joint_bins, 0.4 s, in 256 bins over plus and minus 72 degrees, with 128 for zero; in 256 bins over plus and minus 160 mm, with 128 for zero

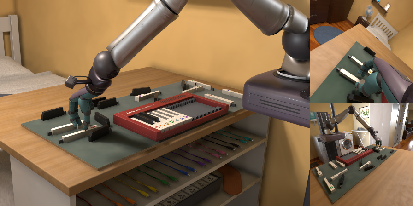R joints -58 62 -19 77 -34 22 83, 548 407 52, 0 0 -100, 100 -1 0, 25, tips 15 27 124, 23 67 126, 7 66 125, -10 40 66, -22 39 59. Torso joints 727. Base. Camera -356 1037 496, 65 -69 -32, -72 -69 3

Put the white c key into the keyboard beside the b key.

127 132 127 125 129 127 130 40 128 131 128 128 124 128 128 124 128 128 128 128 128 128 128 128 128 128 128
